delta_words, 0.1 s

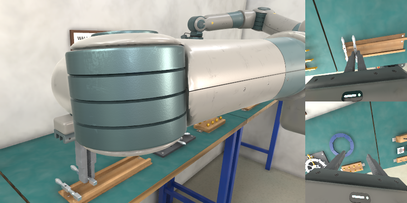R 204 228 1159, 0 100 0, 90 0 43, 87. L -150 360 521, 0 100 0, 66 0 75, 9. Base. Camera 1186, 1 29 96, 100 -4 0

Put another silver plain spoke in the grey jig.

R right 0 L right 17 up 31 away 28 cw 7 close 9 B500500500
